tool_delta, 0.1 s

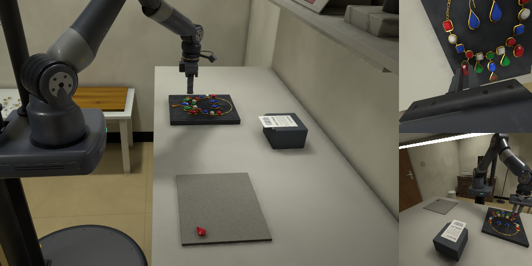R -14 542 1244, 0 100 0, 10 0 -99, 15. Base. Camera 1428, 2 51 86, 100 -4 0

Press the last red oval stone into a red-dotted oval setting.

R499502500500500500485 B500500500
